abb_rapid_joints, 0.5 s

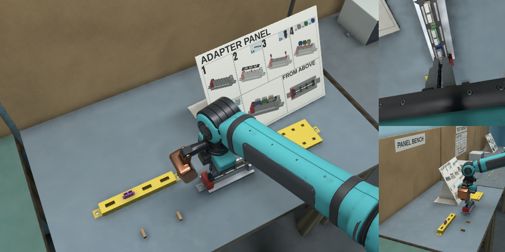R joints -18 -6 115 0 71 -79, 552 163 79, 0 0 -100, -99 -12 0, 5. Camera 124 390 965, 54 -20 -82, -34 -94 0
MoveAbsJ [-18.4,-6.2,114.8,0.1,71.3,-78.6], vmax, fine, tool0;
g_MoveTo 4.7;

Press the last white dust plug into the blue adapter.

MoveAbsJ [-18.4,-5.8,116.1,0.1,69.5,-78.6], vmax, fine, tool0;
g_MoveTo 0.0;
